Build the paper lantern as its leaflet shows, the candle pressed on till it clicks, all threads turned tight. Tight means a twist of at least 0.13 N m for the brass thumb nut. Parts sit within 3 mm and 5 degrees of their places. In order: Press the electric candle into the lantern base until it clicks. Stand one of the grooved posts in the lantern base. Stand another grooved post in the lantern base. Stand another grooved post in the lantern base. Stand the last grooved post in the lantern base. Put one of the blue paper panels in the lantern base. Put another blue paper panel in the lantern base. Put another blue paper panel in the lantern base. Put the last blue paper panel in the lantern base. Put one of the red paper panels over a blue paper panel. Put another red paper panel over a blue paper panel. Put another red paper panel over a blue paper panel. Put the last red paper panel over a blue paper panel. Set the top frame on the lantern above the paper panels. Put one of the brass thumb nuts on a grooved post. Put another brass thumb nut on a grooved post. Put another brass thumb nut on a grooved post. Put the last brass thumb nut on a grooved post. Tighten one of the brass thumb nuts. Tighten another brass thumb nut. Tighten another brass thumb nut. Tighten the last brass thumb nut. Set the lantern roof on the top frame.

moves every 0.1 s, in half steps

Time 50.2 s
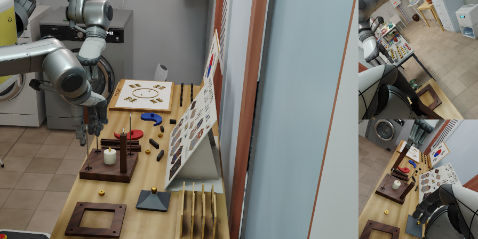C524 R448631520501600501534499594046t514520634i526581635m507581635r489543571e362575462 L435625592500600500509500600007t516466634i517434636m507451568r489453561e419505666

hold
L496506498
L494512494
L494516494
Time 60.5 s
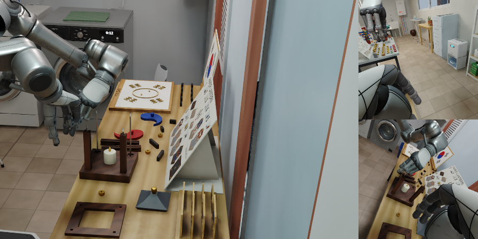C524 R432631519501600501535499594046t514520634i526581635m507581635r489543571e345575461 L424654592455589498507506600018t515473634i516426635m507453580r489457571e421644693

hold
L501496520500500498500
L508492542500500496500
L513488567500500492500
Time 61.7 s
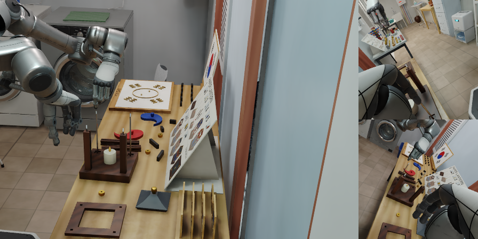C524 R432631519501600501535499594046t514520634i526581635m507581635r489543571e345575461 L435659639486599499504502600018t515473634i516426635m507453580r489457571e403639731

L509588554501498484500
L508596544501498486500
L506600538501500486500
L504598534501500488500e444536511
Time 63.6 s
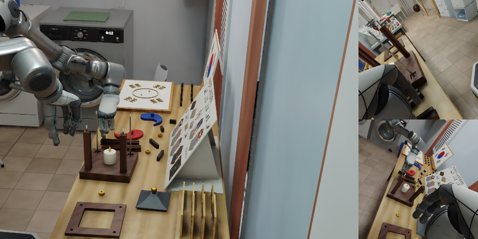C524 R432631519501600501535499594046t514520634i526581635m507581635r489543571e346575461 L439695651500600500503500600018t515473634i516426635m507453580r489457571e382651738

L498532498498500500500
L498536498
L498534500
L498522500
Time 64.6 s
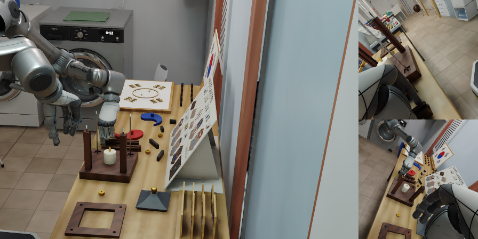C524 R432631519501600501535499594046t514520634i526581635m507581635r489543571e346575461 L438702651500600500503500600015t515471634i516427635m507453580r489457571e380654736

Lt501495500i500505500
Lt501496500i500504500
Lt501495500i500505500
Lt500499500i500501500
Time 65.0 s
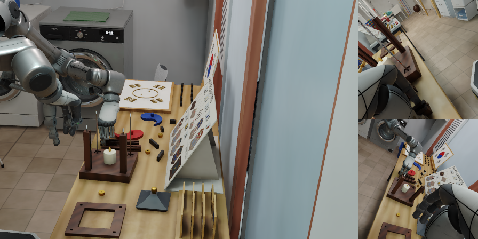C524 R432631519501600501535499594046t514520634i526581635m507581635r489543571e346575461 L438702651500600500503500600007t516465635i516432636m507453580r489457571e380654736

Lt500496499i500504499m500500499r500500499
Lt500496498m500500497r500500497
Lt501494499i501506499
Lt500495499m500500497r500500497
L498498500t500495499m500500497r500499497
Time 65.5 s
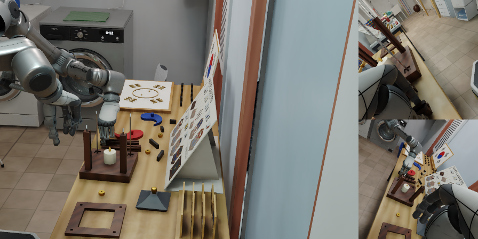C524 R432631519501600501535499594046t514520634i526581635m507581635r489543571e346575461 L438702651500600500503500600006t516465635i517433636m507452576r489457568e380654736

L502484502m500500497
L506464502
L514438499
L524416499
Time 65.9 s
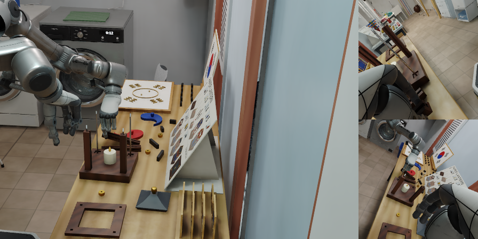C524 R432631519501600501535499594046t514520634i526581635m507581635r489543571e346575461 L441692651500600500503500600006t516465635i517433636m507452574r489456566e383651737

L538412500e550466498
L552416497e557466487
L566422497
L572428496
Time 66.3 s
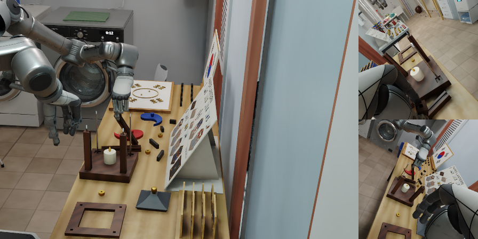C524 R432631519501600500535499594046t514520634i526581635m507581635r489543571e346575461 L452675650500600500503500600006t516465635i517433636m507452574r489456566e395642736

L566426497
L554418497
L523412489
L493408478
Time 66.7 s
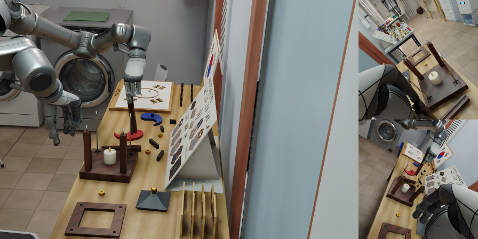C524 R432631519501600500535499594046t514520634i526581635m507581635r489543571e345575461 L463657649500600499503501600006t516465635i517433636m507452574r489456566e407633732

L471412471500502498500
L458416464500504500500
L452420458
L450422454500502500500
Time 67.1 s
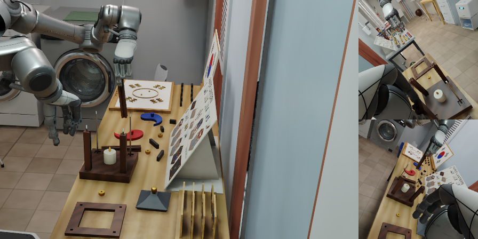C524 R432631519501600501535499594046t514520634i526581635m507581635r489543571e345575461 L454636640501600500505500600006t516465635i517433636m507452574r489456566e414625730

L446428451500504500500
L441436447498506502500e536478462
L437444443
L439456445500504502500
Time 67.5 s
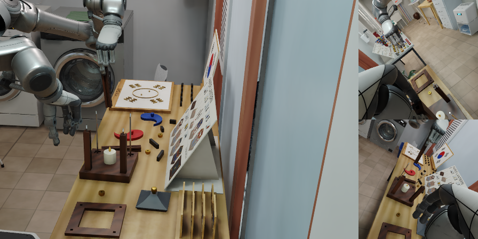C524 R432631519501600500535499594046t514520634i526581635m507581635r489543571e345575461 L441622627501600500508500600006t516465635i517433636m507452574r489456566e422619723

L454482458
L471502475498502500500
L486508491
hold
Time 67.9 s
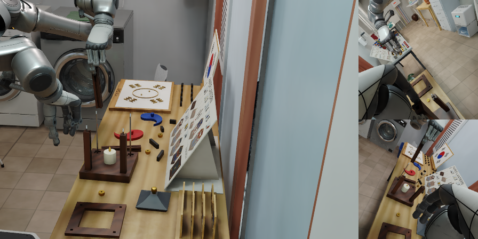C524 R432631519501600501535499594046t514520634i526581635m507581635r489543571e345575461 L436621622500600500509500600006t516465635i517433636m507452574r489456566e425618719

hold
hold
hold
hold
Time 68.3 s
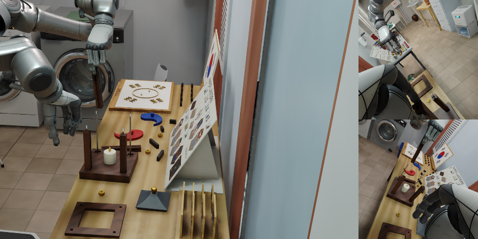C524 R432631519501600501535499594046t514520634i526581635m507581635r489543571e345575461 L436621622500600500510500600006t516465635i517433636m507452574r489456566e425618719

L498502504
hold
hold
hold
L492506500
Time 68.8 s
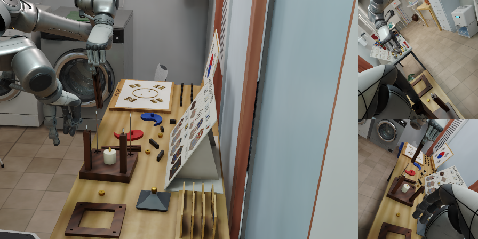C524 R432631519501600501535499594046t514520634i526581635m507581635r489543571e345575461 L436621622500600500510500600006t516465635i517433636m507452574r489456566e425618719

L484510501
L482514501
L484514501
L490514500
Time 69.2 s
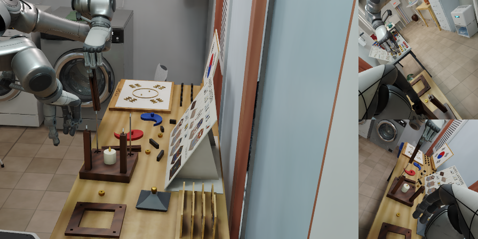C524 R432631519501600501535499594046t514520634i526581635m507581635r489543571e345575461 L433624622500600500509500600006t516465635i517433636m507452574r489456566e424620720

L496514500
L498514502
L498512502
L496508502
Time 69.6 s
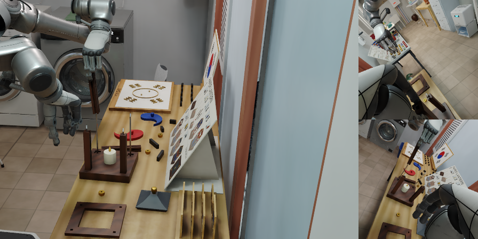C524 R432631519501600501535499594046t514520634i526581635m507581635r489543571e345575461 L433627622500600500509500600006t516465635i517433636m507452574r489456566e423622720

hold
hold
hold
L508516502498500508500
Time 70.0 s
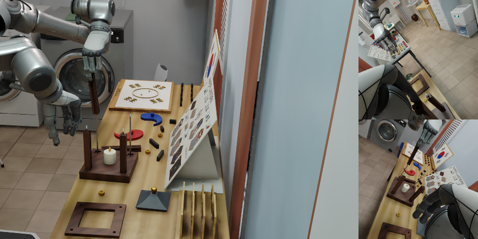C524 R432631519501600501535499594046t514520634i526581635m507581635r489543571e345575461 L433627622500600499510501600006t516465635i517433636m507452574r489456566e422622720

L518536503499502516500
L518558503499502522500
L514574503501500528500
L510582502501500530500e481546489
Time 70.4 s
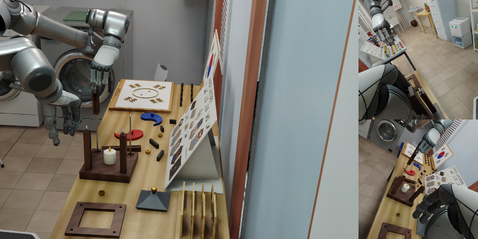C524 R432631519501600501535499594046t514520634i526581635m507581635r489543571e345575461 L436640623480598499510503599006t516465634i517433636m507452574r489456566e420628720

L506584502503502528500e481546487
L502584502503502528500
L502582500503500526500
L502568500503500522500
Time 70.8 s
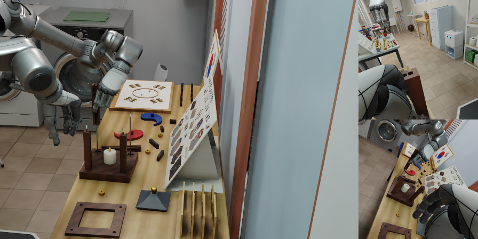C524 R432631519501600500535499594046t514520634i526581635m507581635r489543571e345575461 L436658623460591501510503599006t516465635i517433636m507452574r489456566e416638716

L502558502503500516500
L500544500500500508500
L498536500
L498538502
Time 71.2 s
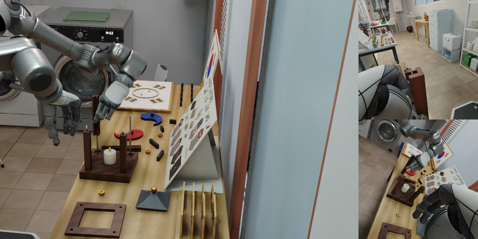C524 R432631519501600501535499594046t514520634i526581635m507581635r489543571e345575461 L437667623454589502510503599006t516465635i517433636m507452574r489456566e414642714

L498544502
L498544502
L498538500
L498522500
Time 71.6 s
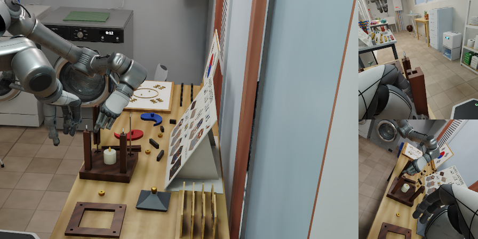C524 R432631519501600501535499594046t514520634i526581635m507581635r489543571e345575461 L437676623454589502510503599006t516465635i517433636m507452574r489456566e411645714

hold
hold
hold
L498510502
L498520502
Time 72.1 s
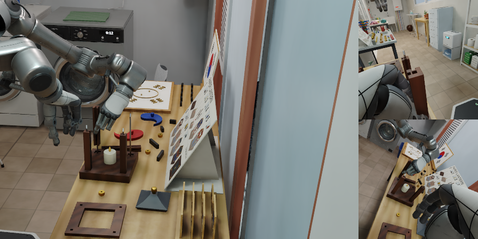C524 R432631519501600501535499594046t514520634i526581635m507581635r489543571e345575461 L437677623455589502510503599006t516465635i517433636m507452574r489456566e411646714

L500526500
L500526500
L498526502
L498522502
